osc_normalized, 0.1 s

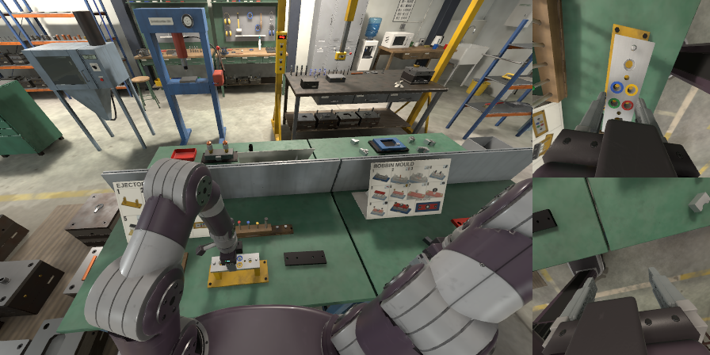R 239 -500 258, 0 0 -100, 0 -100 0, 94. L 330 118 137, 0 -2 -100, -100 -7 0, 53. Base. Camera 24 -3 859, 72 -1 -69, -2 -100 0

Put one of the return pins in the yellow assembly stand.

[0.000, 0.000, 0.000, 0.000, 0.000, 0.000, -1.00, 0.085, -0.056, 0.035, 0.000, 0.000, 0.000, 0.39, 0.000, 0.000, 0.000]
